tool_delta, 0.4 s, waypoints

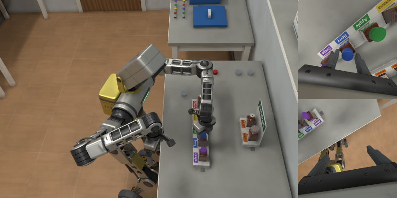R -58 1144 674, 0 100 0, -38 0 -93, 110. L 183 1355 882, 0 100 0, 82 0 57, 46. Base. Camera 1469, -6 76 64, 100 8 0

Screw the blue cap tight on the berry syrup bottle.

R500500500 L500500500500500493454
